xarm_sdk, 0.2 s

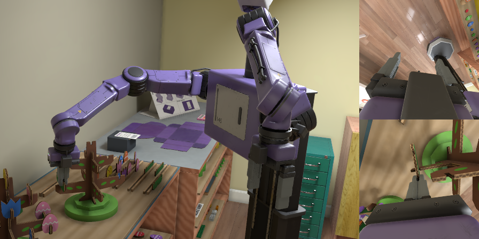R 638 -205 930, 1 -18 -98, -100 -2 -1, 5. L 333 484 1149, 0 0 -100, 0 -100 0, 94. Base. Camera 922 1194 1560, -44 -86 -27, -90 44 6
right.set_servo_cartesian([638.3, -204.8, 929.9, -179.4, -10.2, -88.9])
right.set_gripper_position(45)
left.set_servo_cartesian([332.5, 483.8, 1149.3, 180.0, 0.0, 0.0])
left.set_gripper_position(850)
base.move(0.0, 0.0, 0.0)

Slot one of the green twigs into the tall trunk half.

right.set_servo_cartesian([638.3, -205.1, 926.2, -179.5, -10.0, -88.8])
right.set_gripper_position(4)
left.set_servo_cartesian([333.0, 483.2, 1149.3, 180.0, 0.0, 0.0])
